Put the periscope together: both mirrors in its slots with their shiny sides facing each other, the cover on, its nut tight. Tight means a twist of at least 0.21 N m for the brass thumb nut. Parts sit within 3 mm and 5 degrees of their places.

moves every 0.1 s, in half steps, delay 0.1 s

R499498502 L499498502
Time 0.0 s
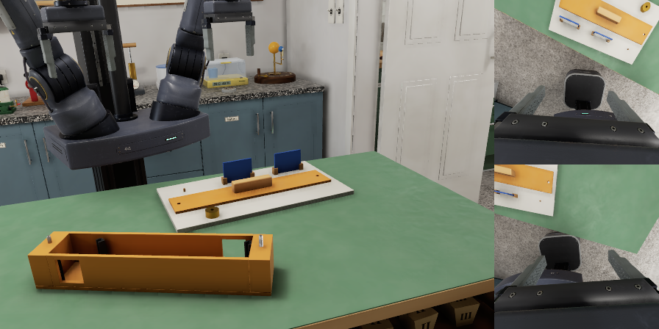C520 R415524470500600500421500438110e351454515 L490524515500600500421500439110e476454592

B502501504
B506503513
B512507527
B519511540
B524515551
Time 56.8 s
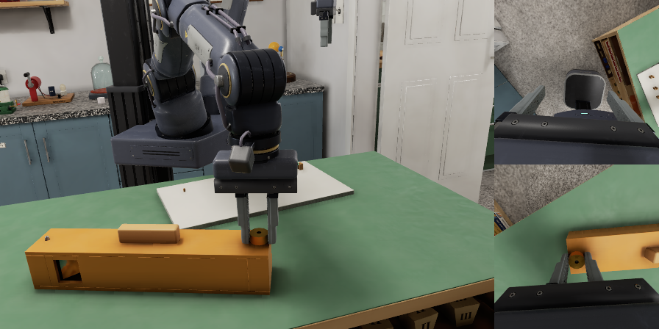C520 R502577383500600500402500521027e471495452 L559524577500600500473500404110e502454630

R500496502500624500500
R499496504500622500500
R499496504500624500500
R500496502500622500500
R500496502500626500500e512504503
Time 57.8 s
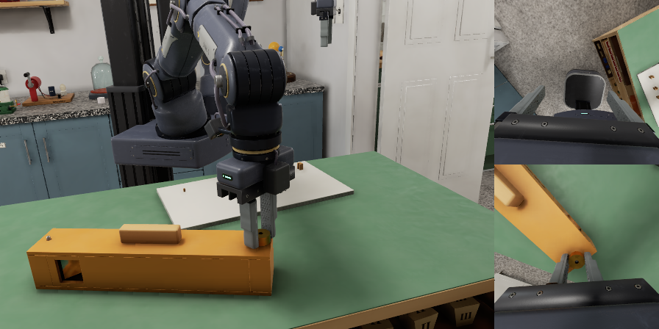C520 R502577383500600500573500568027e480495455 L559524577500600500473500404110e502454630

R498496502500536500500
R498496502500530500500
R497496503500528500500
R497496503500530500500e527508508
R497498503500530500500e555522518
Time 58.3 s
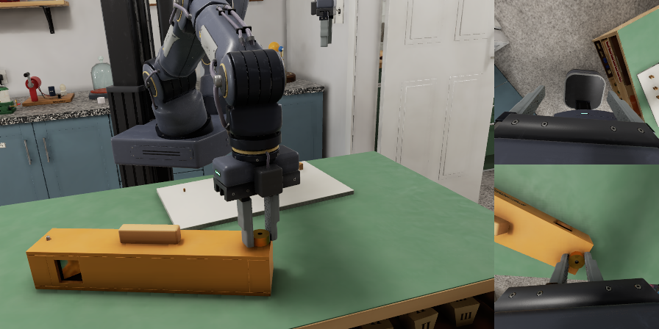C520 R502577383500600500591500541027e481495455 L559524577500600500473500404110e502454630

R500496502500528500510e569536521
R500494502500518500500e548530515
hold
hold
R500498502
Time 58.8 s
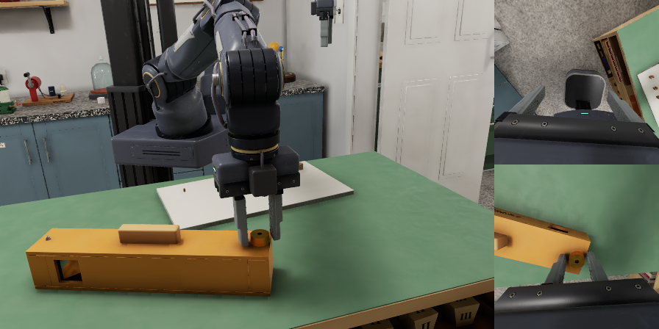C520 R502577383500600501597499525037e492501459 L559524577500600500473500404110e502454630

hold
hold
hold
R498496502498474500500
R498496502498442500500
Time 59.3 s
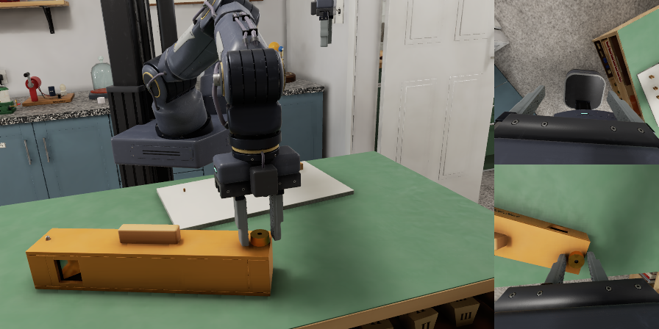C520 R502577383500600501596500527037e492501459 L559524577500600500473500404110e502454630

R498496502500410500500
R499498504500390500500
R498498502500382500500
R498498502500376500500
R498498502500378500500
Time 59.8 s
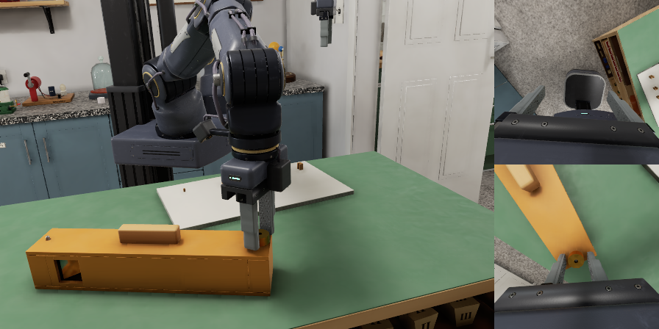C520 R502577383500600501527499596037e488499458 L559524577500600500473500404110e502454630

R500498502498378500500
R500496502498378500500
R500496502500376500500e491498496
R498498502500376500500
R498498502500378500500
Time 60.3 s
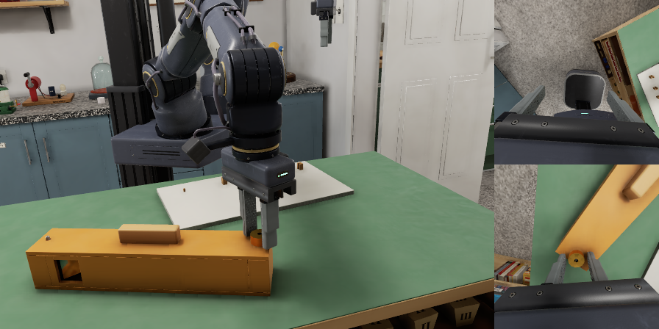C520 R502577383500600500434500575037e485497457 L559524577500600500473500404110e502454630

R497498503500376500500
R500496502500378500500
R500496502500376500500
R500498502500378500500
R497498503500378500500
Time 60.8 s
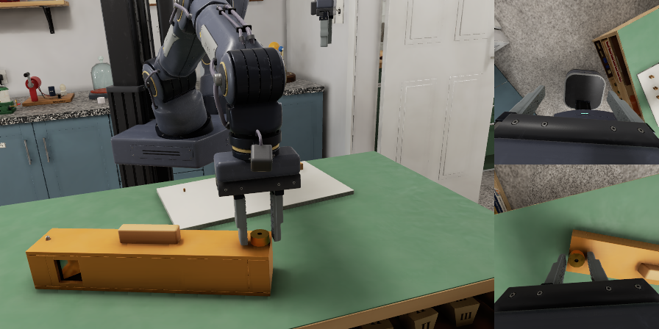C520 R502577383500600500404500473037e481496455 L559524577500600500473500404110e502454630

R499498504500378500500
R500496502498376500500
R500498502498376500500
R500498502500378500500
R498498502500378500500
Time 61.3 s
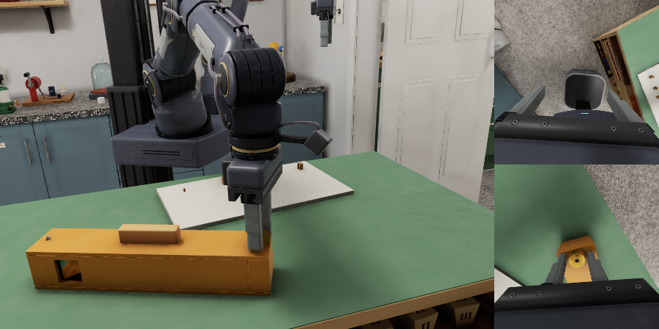C520 R502577383500600500480500402037e477494454 L559524577500600500473500404110e502454630

R498498502500374500500
R497498503500376500500
R499496504500378500500
R500496502500378500500e493504496
R500498502500376500500
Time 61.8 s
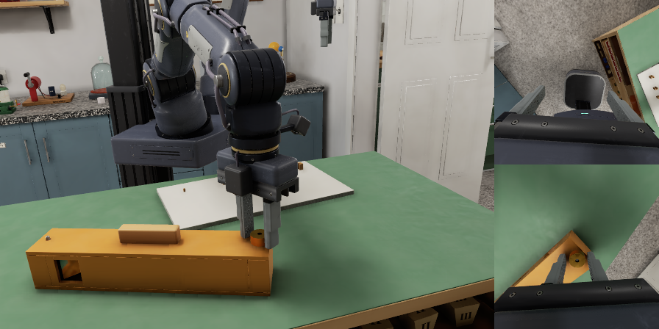C520 R502577383500600500580500440037e472495452 L559524577500600500473500404110e502454630

R500498502500384500500
R497498503500416500500
R499498504498452498500
R500498502498468498500
R498496502500474500500
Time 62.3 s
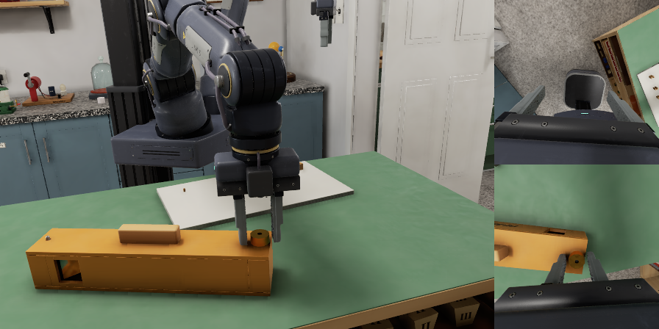C520 R502577383500600500599500512037e470495451 L559524577500600500473500404110e502454630

R498496502500474500500
R500498502500474500500
R499500504500474500500e480510489
R501500504500474500500e455520480
R499498504500474500478e443532471
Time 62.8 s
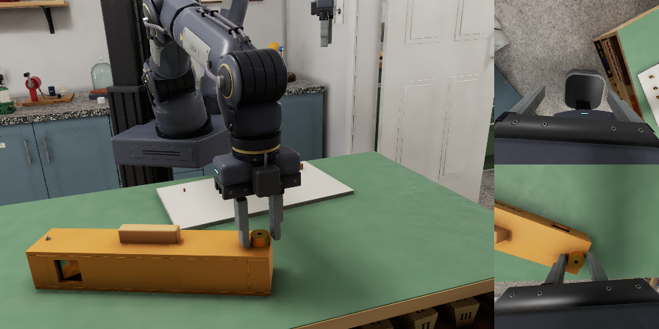C520 R502577383500600500593500536037e468496450 L559524577500600500473500404110e502454630

R498496502500482500500e457528480
R498496500
hold
hold
hold
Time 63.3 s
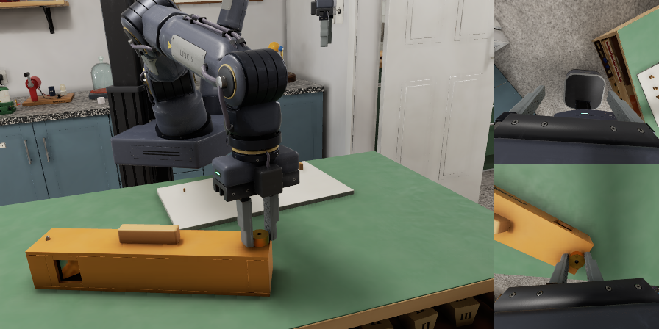C520 R502577383500600501589500545027e459501446 L559524577500600500473500404110e502454630

hold
hold
hold
hold
hold
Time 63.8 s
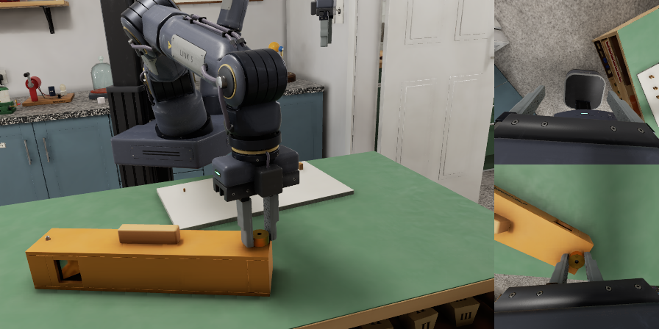C520 R502577383500600501589500545027e459501446 L559524577500600500473500404110e502454630

R500496502498528500500
R500496502498558500500
R500496502500588500500
R500496502500610500500
R500496502500620500500
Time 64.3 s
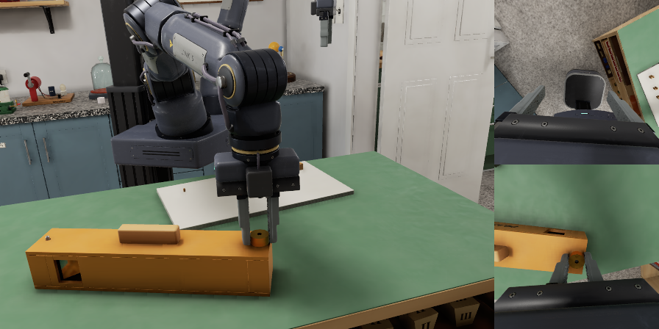C520 R502577383500600500600500500027e460500447 L559524577500600500473500404110e502454630

R500496502500624500500
R499496504500624500500
R497496503500624500500
R497496503500626500500
R498496502500624502500e512498503
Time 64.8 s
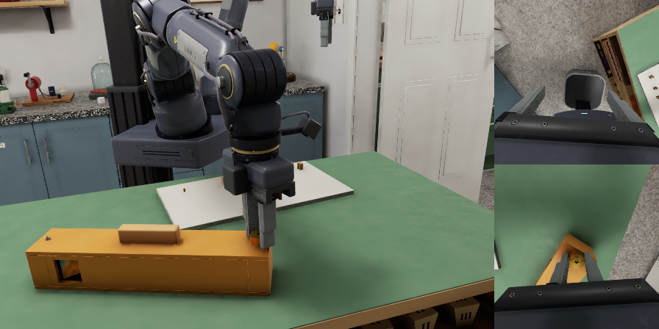C520 R503577383501600500544500410027e464498448 L559524577500600500473500404110e502454630

R498496502500624502500
R498496502500624500500
R498496502500624500500
R498496502500622500500
R497496503500624500500
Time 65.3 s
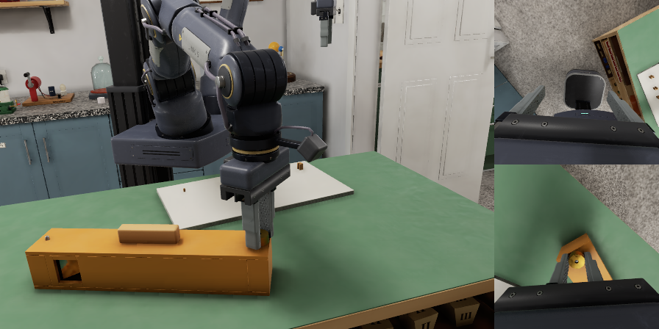C520 R502577383500600500439500421027e467496450 L559524577500600500473500404110e502454630

R497496503500626500500
R499496504500622500500
R500496502500624500500
R500496502500624500500
R500496502500622500500
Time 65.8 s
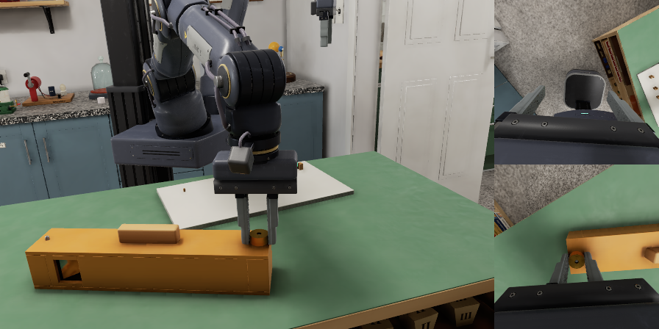C520 R502577383500600500402500522027e471495452 L559524577500600500473500404110e502454630

R500496502500622500500
R500496502500624500500
R499496504500624500500e512502503
R499496504500622500500
R499496504500624500500
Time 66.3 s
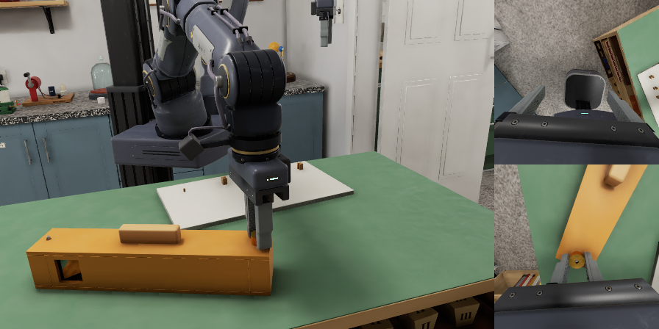C520 R502577383500600500487500599027e476495453 L559524577500600500473500404110e502454630

R500496502500622500500
R500496502500622500500
R500496502500618500500
R500496502500584500500
R498496502500552500500
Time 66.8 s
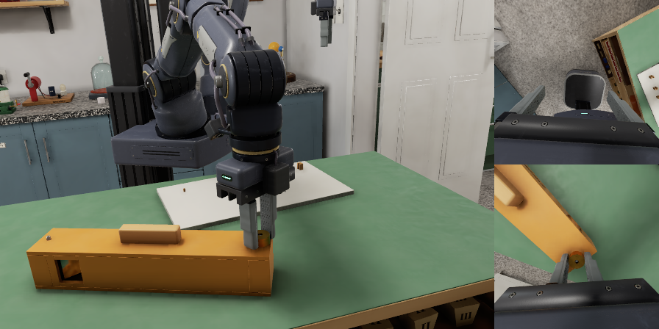C520 R502577383500600500573500568027e479495454 L559524577500600500473500404110e502454630

R497496503500536500500
R497496503500530500500
R497496503500528500500
R497498503500528500500e527508508
R497498503500530500500e553520518
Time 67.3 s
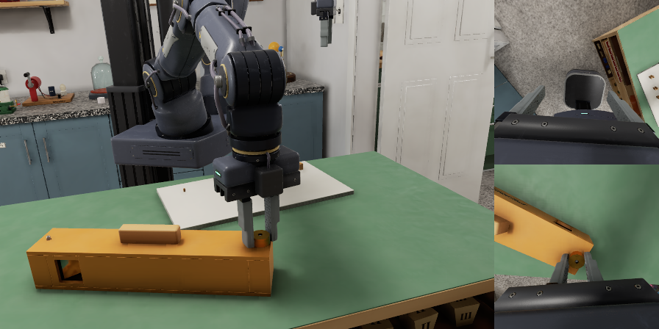C520 R502577383500600500591500542027e481496455 L559524577500600500473500404110e502454630

R497498503500530500510e571536522
R500496502500520500500e552532515
R500496500
hold
R498498502
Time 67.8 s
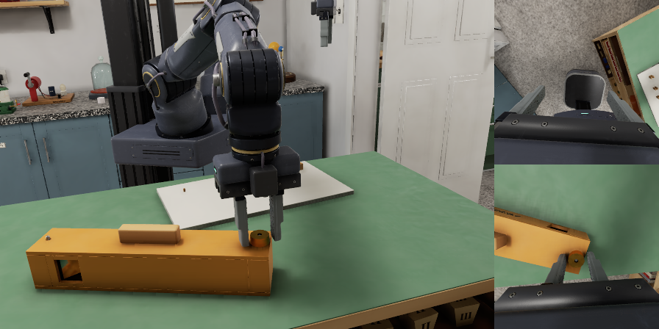C520 R502577383500600501597499525037e492501459 L559524577500600500473500404110e502454630

hold
hold
R498498502498474500500
R498498502498442500500
R499496504500412500500
R499496504500390500500
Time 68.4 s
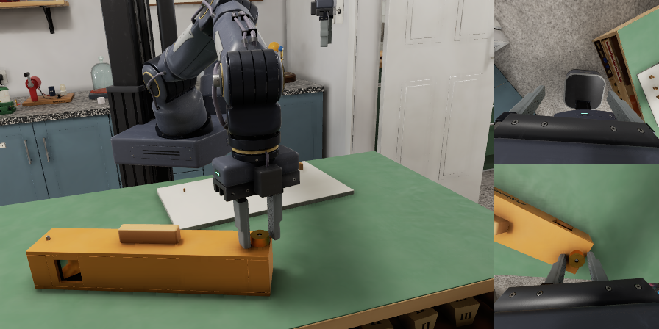C520 R502577383500600500587500550037e492500459 L559524577500600500473500404110e502454630

R498498502500380500500
R498498502500378500500
R500496502500378500500
R500498502498380500500
R500498502498380500500
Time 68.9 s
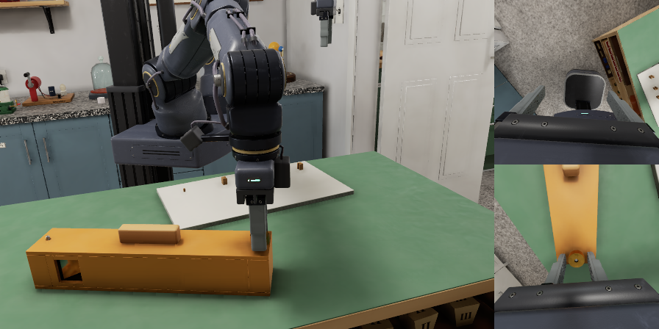C520 R502577383500600501496499600037e488498457 L559524577500600500473500404110e502454630

R497498503500380500500e493498496
R498496502500378500500
R498498502500376500500
R500498502500378500500
R499498504500378500500
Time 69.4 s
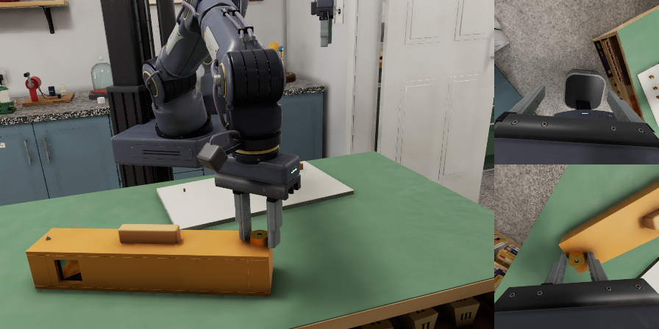C520 R502577383500600500410500543037e484497456 L559524577500600500473500404110e502454630

R500496502500376500500
R498496502500378500500
R500498502500378500500
R499498504500378500500
R499498504498378500500
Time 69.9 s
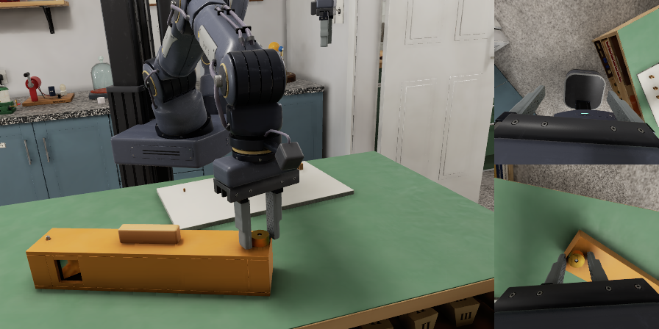C520 R502577383500600500421500438037e480496455 L559524577500600500473500404110e502454630

R497498503498380500500
R498496502500376500500
R500498502500378500500
R500498502500378500500
R500498502500380500500
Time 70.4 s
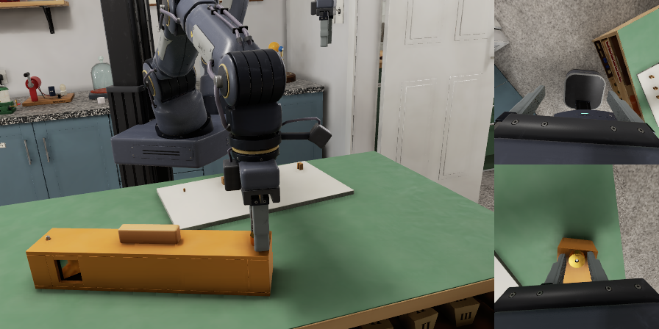C520 R502577383500600500520500402037e475495453 L559524577500600500473500404110e502454630

R498496502500380500500
R497498503500376500500
R499498504498380500500
R500498502498384500500
R498496502500416500500
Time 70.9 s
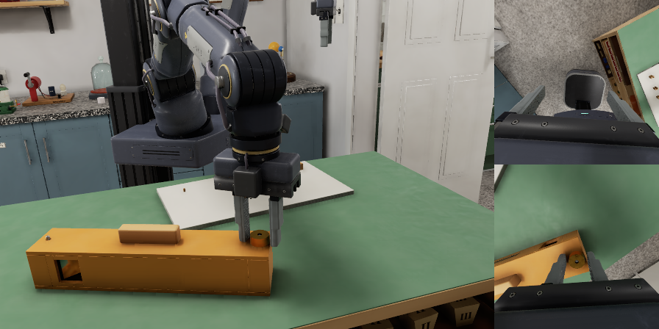C520 R502577383500600500596500473037e471495451 L559524577500600500473500404110e502454630

R498496502500450500500
R500498502500466500500
R500498502500470500500
R500498502500470500500
R497498503500470500500
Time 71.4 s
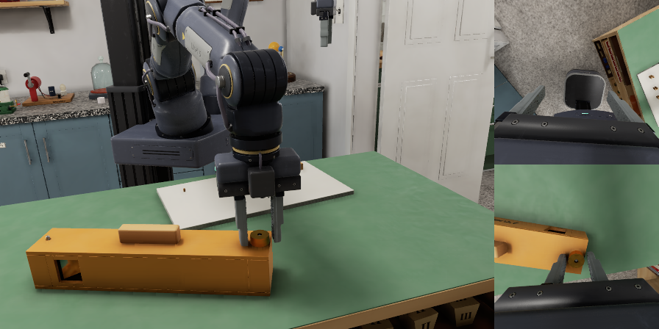C520 R502577383500600500598500520037e469496450 L559524577500600500473500404110e502454630

R499498504500470500500
R499498504500474500478e477510491
R500498502500484500500
hold
R500496502
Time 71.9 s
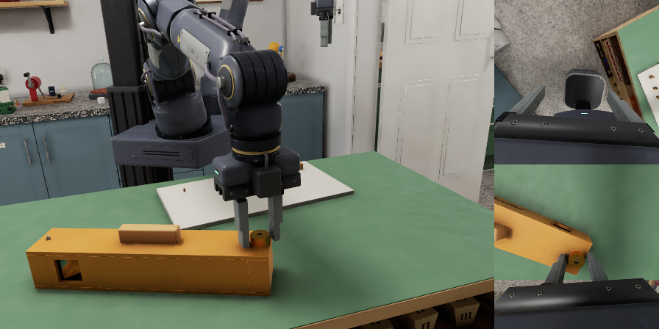C520 R502577383500600500593500537037e466497449 L559524577500600500473500404110e502454630

hold
hold
hold
hold
hold
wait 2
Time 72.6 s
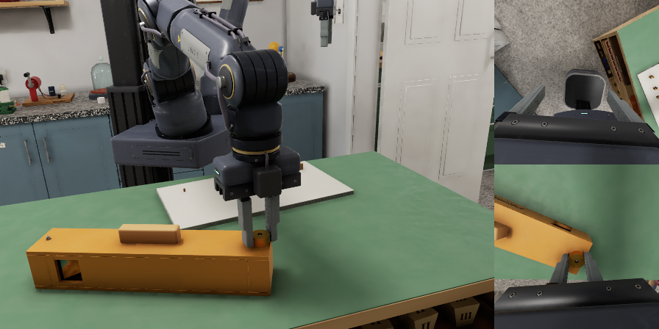C520 R502577383500600500593500537027e466497449 L559524577500600500473500404110e502454630

R500498502500528500500
R500498502500558500500
R500498502498586500500
R500498502498604500500
R500498502500614500500
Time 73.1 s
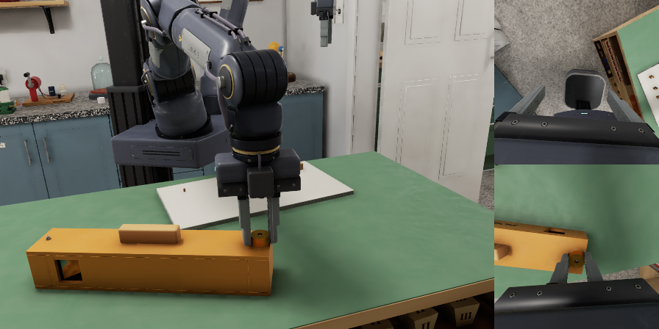C520 R502577383500600500600500502027e467497450 L559524577500600500473500404110e502454630

R498498502500616500500
R498498502500618500500
R498496502500618500500
R498496502498618500500
R497496503500618500500
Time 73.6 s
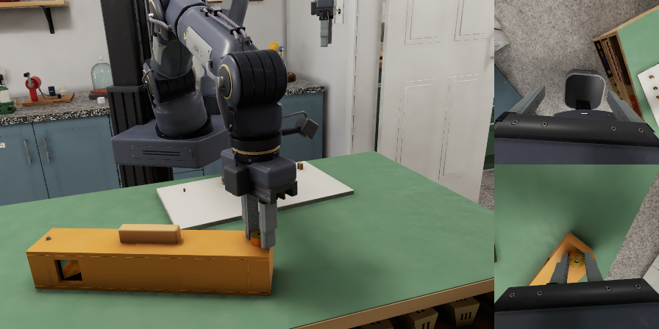C520 R503577383500600500552500414027e471496451 L559524577500600500473500404110e502454630

R497498503500618500500
R498496502500618500500
R498496502500616500500
R498496502500618500500
R500496502500616500500
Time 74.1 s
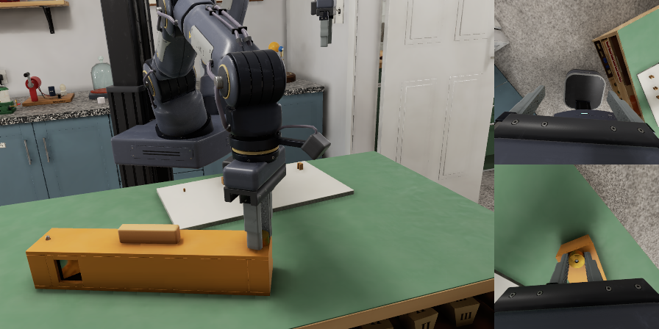C520 R502577383500600500450500413027e474495453 L559524577500600500473500404110e502454630

R500496502500616500500
R500496502500616500500
R499496504500616500500
R499496504500618500500
R499496504500616500500
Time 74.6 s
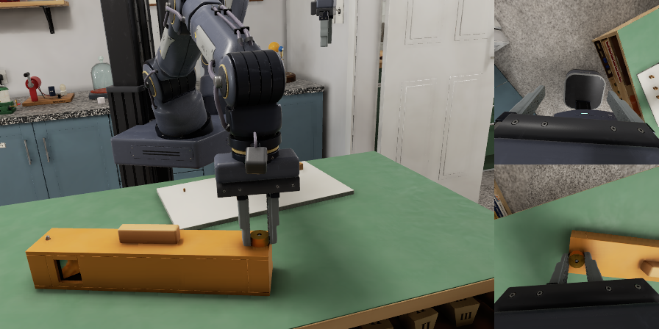C520 R502577383500600500400500501027e478495454 L559524577500600500473500404110e502454630

R500496502500616500500
R500496502500616500500
R500496502500616500500
R500496502500616500500
R499496504500616500500
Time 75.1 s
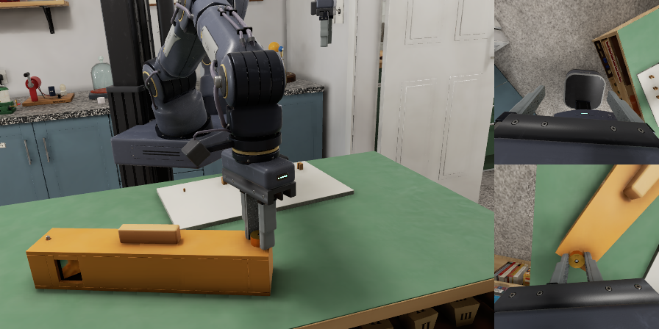C520 R502577383500600500452500588027e482496456 L559524577500600500473500404110e502454630

R499496504500616500500
R500496502500600500500
R500496502500582500500
R500496502500564500500
R497496503500548500500
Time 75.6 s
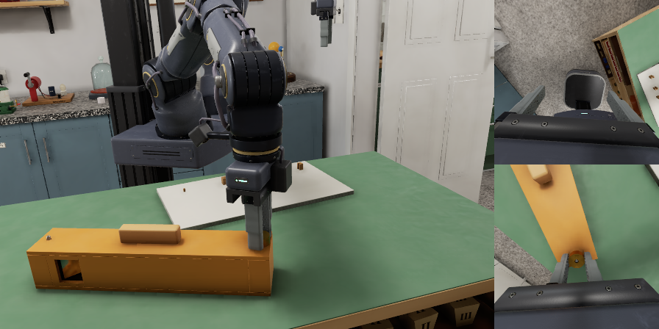C520 R502577383500600500541500591027e486497457 L559524577500600500473500404110e502454630

R497496503500530500500
R497496503500520500500
hold
R498496502500506500500
hold
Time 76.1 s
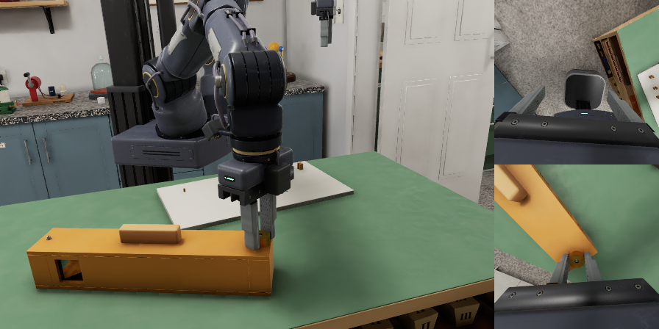C520 R502577383500600500563500577027e487498457 L559524577500600500473500404110e502454630

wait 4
R497496503
hold
hold
hold
R497494503500510500500
R497494503500516500500
R500496502500514498500
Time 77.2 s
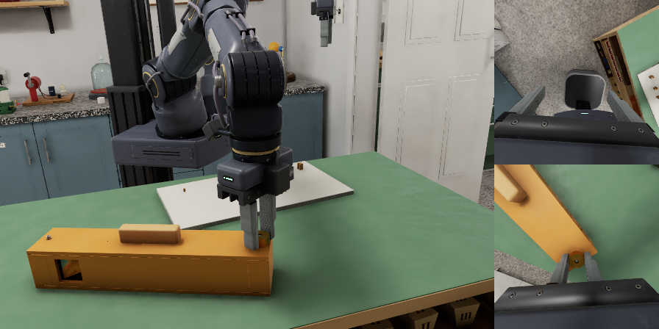C520 R502577383500600500565500576027e487498457 L559524577500600500473500404110e502454630

hold
hold
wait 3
R501496504
R503496505
hold
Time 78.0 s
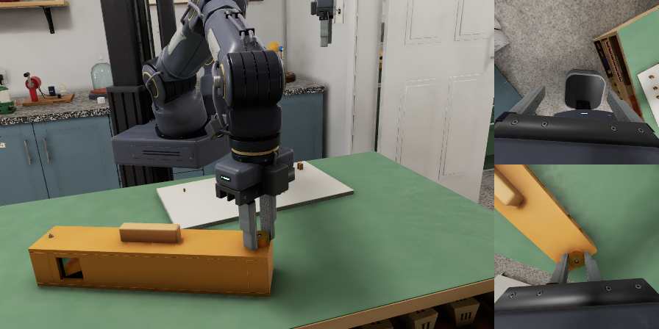C520 R502577383500600500569500572027e487498457 L559524577500600500473500404110e502454630

hold
hold
R500496502500502500514
hold
hold
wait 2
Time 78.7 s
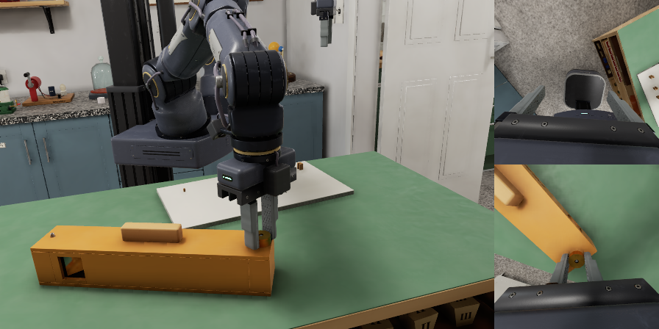C520 R503577383500600501570500572027e487498457 L559524577500600500473500404110e502454630

hold
R497490503
R497478503
R497452503
R499424506
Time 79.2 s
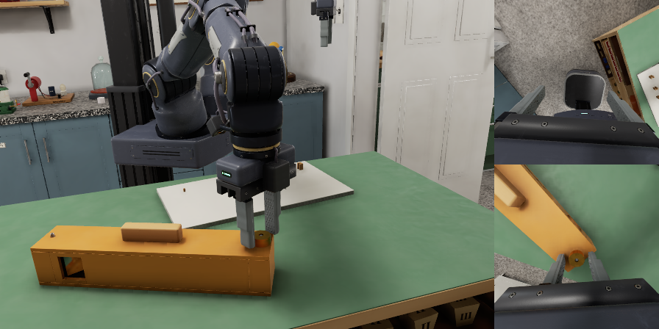C520 R503575383500600501570500571041e487497457 L559524577500600500473500404110e502454630

R491404523498500500540
R481392547500500500540
R473402568500500500540
R471424576500500500540
R475448568500500500540
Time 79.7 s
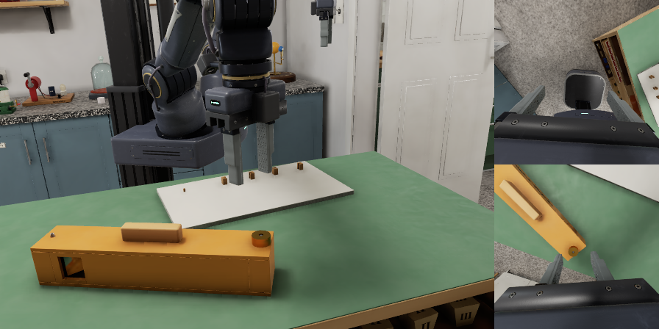C520 R499552391500600500570500571056e483481467 L559524577500600500473500404110e502454630

R481468547502500500540
R488482528
hold
hold
hold
